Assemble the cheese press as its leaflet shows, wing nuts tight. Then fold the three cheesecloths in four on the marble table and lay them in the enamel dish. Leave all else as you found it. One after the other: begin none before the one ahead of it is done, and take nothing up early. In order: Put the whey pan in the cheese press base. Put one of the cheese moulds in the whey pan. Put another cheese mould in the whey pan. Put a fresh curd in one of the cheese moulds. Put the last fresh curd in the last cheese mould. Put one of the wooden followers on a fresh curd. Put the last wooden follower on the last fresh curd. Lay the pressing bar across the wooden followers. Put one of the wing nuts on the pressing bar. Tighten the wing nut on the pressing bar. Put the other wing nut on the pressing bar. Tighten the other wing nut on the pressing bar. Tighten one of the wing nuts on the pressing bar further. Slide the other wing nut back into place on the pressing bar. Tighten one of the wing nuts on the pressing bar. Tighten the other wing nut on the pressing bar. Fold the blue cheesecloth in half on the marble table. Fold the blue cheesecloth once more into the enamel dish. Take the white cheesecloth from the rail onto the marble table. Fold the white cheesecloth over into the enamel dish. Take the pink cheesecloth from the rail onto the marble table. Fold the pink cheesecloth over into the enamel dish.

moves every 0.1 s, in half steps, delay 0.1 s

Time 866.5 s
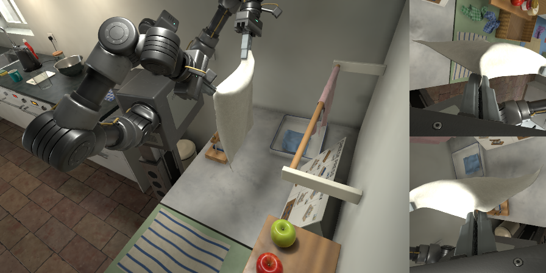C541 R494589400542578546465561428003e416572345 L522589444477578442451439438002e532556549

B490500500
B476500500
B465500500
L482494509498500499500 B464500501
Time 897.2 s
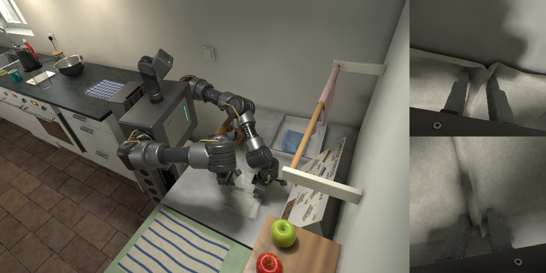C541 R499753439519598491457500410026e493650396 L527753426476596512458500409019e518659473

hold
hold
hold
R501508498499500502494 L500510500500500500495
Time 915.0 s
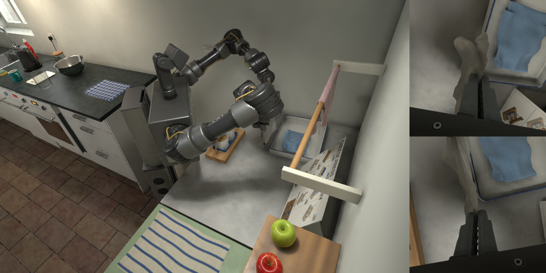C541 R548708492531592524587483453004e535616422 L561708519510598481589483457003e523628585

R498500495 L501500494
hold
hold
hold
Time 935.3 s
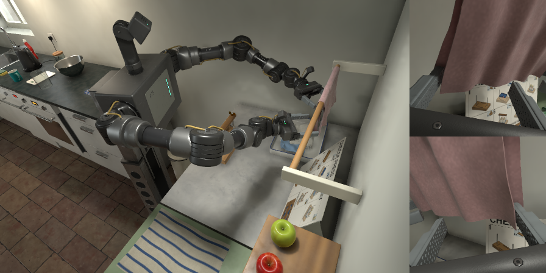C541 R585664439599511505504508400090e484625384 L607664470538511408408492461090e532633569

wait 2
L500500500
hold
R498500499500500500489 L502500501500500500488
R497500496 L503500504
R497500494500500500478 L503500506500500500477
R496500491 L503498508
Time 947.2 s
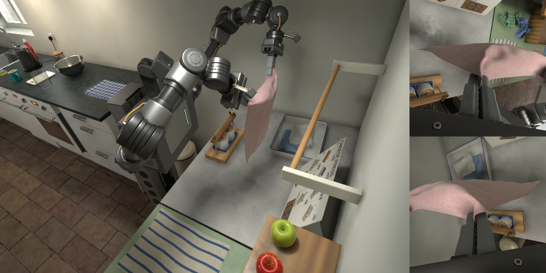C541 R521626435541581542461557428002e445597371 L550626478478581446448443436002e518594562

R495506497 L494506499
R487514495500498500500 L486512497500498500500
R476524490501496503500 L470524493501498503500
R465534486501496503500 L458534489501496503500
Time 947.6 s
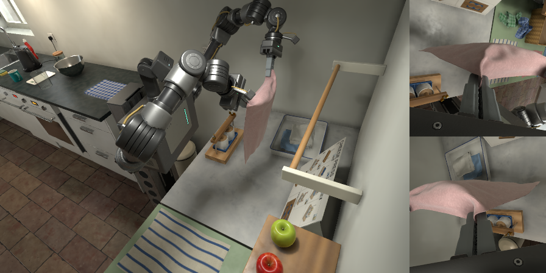C541 R519629434541581542462557427002e444598369 L547629478478581446449443436002e519596565

R456546481503494504500 L447546485501494503500
R450552478503494504500 L440552484501494503500
R449554477503494504500 L438552485503494504500
R447556477501494503500 L436554484503494504500
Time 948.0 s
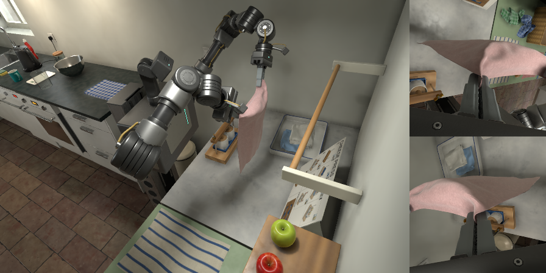C541 R509639430538581545464557427002e440606358 L536639475478581446453443433002e524603571

R446556478502492505500 L436554484501494503500
R446554478502492505500 L436556484501494503500e515524515
R448554479502492505500 L437554487500494504500e511518508
R449554477501494503500 L438554485502494505500
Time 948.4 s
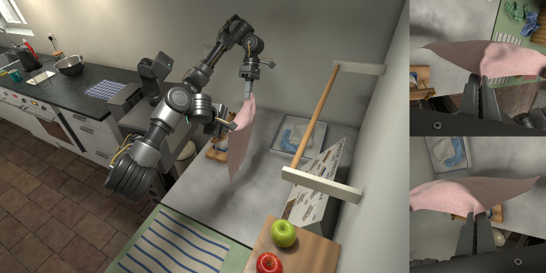C541 R499650426533582547466557425002e435614348 L523650472479581446457443430002e527608574

R449554477503494504500 L438554485503494504500
R447556477503494504500 L436556484503494504500
R450554478503494504500e460538468 L440554484501494503500
R454552480501494503500 L446554487501494503500
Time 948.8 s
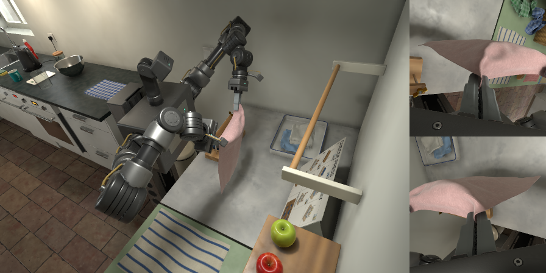C541 R488661422530581550468558425002e427623341 L511661468480582446461443428002e530610571

R463550485500494504500 L456550488501496503500
R473550488 L466550491501498503500
R483550489501498503500 L480550492501500503500e515508476
R491546491 L490548493501500503500e515510481
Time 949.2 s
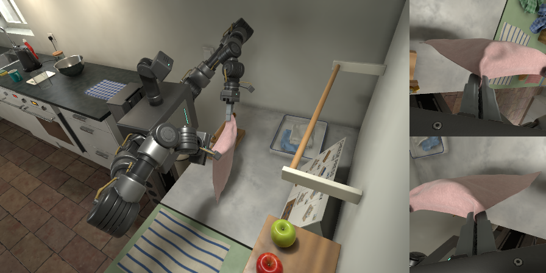C541 R482670419527582550469557424002e424628337 L504670467480582446463443427002e532611567

R497542492501500503500 L497544492
R505540491 L505540491
R515536490 L516536491
R523534487 L524532488
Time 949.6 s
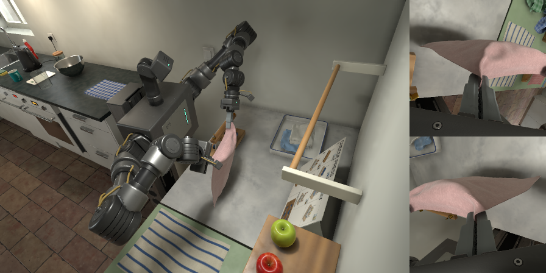C541 R483680417526582551468557424002e424635335 L504680464479582446464443426002e537615562

R528530485 L527528487
R530528486 L530528486
R532526487 L532528487
R533528485 L533528485
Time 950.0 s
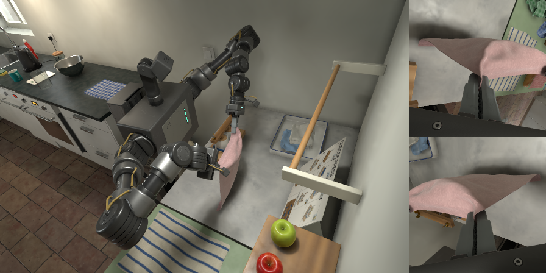C541 R489685414526582551468557424002e427638334 L510686462479582447464443426002e540619560

R533530484499500497500 L535530485
R535532485e511514497 L535532485499500497500
R536532483498502495500 L535534485
R538532484 L536532483497498496500e511516488
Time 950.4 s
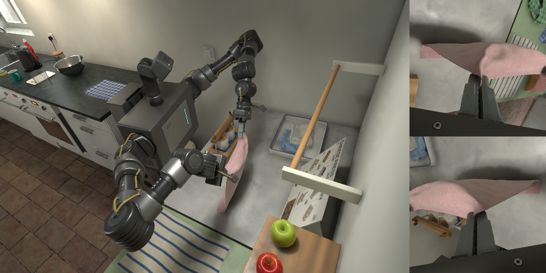C541 R496692411527582551469557424002e430642334 L517692458480582446463443427002e543624557

R536534483497500496500 L538534484497498496500
R538534484497500496500 L538532484498500495500
R538534484498500495500 L538534484498500495500
R538534484498500495500 L536532483498500495500
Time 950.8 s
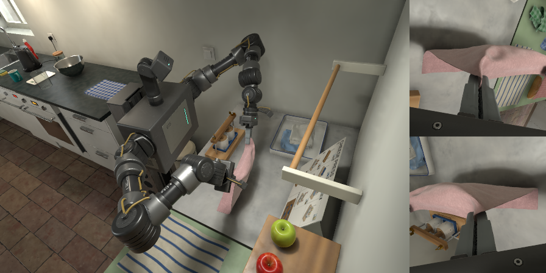C541 R504699408529582549471557423002e434646335 L525699455482582445462443427002e546628554

R536534483498500495500 L536534483497500496500
R536532483 L538534484497500496500
R536534483497502496500 L538534484497498496500
R538532484498502495500 L538534484498498495500
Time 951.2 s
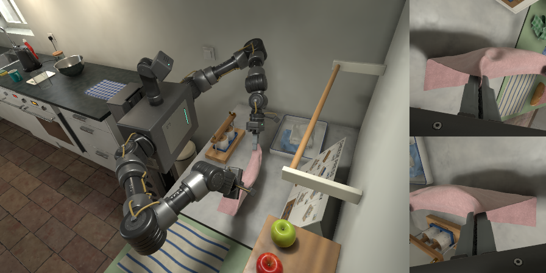C541 R510705405531581549472557423002e437649335 L531705452484581444460443428002e548633552

R538532484498500495500 L538534484498500495500
R539534482498500495500 L536534483498500495500
R536534483497500496500 L536532483497500496500e507520483
R536534483497500496500 L536532483497500496500e506516485
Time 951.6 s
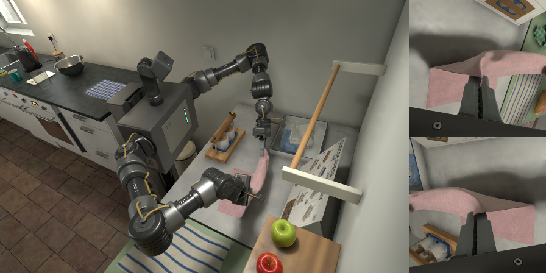C541 R519712401534581548474557422002e442654336 L540712448487581443458443429002e550639548

R533530485498500495500 L534530486497500496500
R529524488 L529526488497498496500
R521518491499502497500 L521518491
R513512493 L513512493499500497500
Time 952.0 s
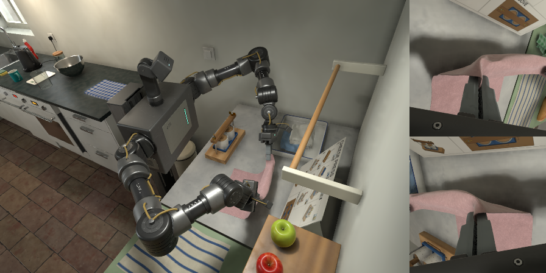C541 R525718398536581547475557421002e444657337 L546718445489581442458443429002e551642546

hold
hold
hold
hold
hold
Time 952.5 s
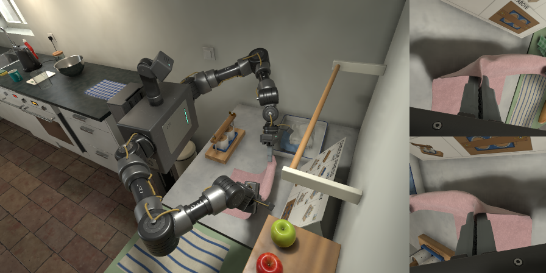C541 R525718398536581546475556421002e445658337 L546718445489581442457443430002e551643545

R502500501
R499502502 L497502501
R492504503 L492506503
R481512506e490498497 L483512507501500503500
R472520510503500504500e488506493 L474518511502500505500
R463526514503500506500e486512493 L463526514503500506500
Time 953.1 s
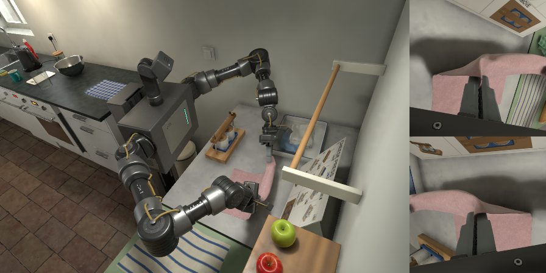C541 R523720398536581546475556421002e443658336 L544720446488581442458443429002e551644546

R455532517503500506500 L454534519503500506500
R450536519503500506500 L450538519503500506500
R450536519503500506500 L450536519503500508500
R450536519503500508500 L451534520503500508500
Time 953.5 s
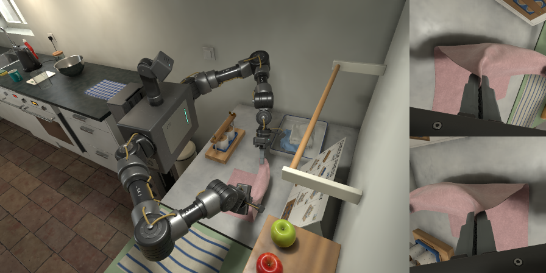C541 R515726401533581548472557423002e440661335 L537726449485581444460443428002e552647546

R451534520503500508500 L454534519503500506500
R457532518503500506500 L457532518503500506500
R459532517504500505500 L459532517
R462530516503500504500 L462530516502500505500e503516499
